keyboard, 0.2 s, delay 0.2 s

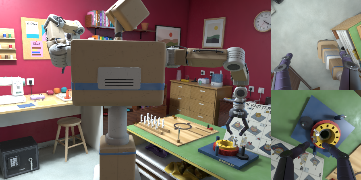R 578 460 1190, 0 100 0, -93 0 38, 32, tips 0 -25 146, 0 24 147. L -416 174 1523, 0 100 0, 99 0 12, 126, tips 0 75 146, 0 -74 147. Base. Camera 1380, 0 19 98, 100 -2 0

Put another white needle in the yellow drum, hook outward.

R> a42 f1 w33 e3
